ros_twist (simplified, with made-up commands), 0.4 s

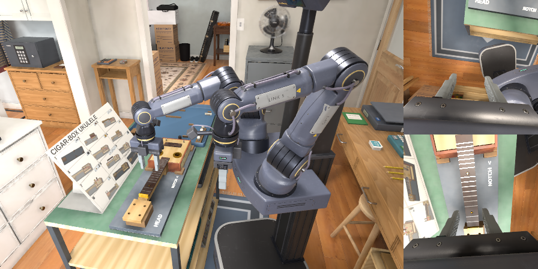R 528 78 996, 0 0 -100, -93 36 0, 47. L 299 326 1117, 0 0 -100, -30 -96 0, 58. Base. Camera 436 897 1606, -11 -85 -51, -99 14 -2

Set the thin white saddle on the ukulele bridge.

right_twist: {linear: {x: -0.008, y: -0.009, z: 0.004}, angular: {x: 0.01, y: -0.01, z: 0.00}}
right_gripper: {position: 0.047}
left_twist: {linear: {x: -0.010, y: -0.010, z: 0.005}, angular: {x: 0.01, y: -0.01, z: 0.00}}
left_gripper: {position: 0.058}
cmd_vel: {linear: {x: -0.006, y: 0.118}, angular: {z: -0.010}}
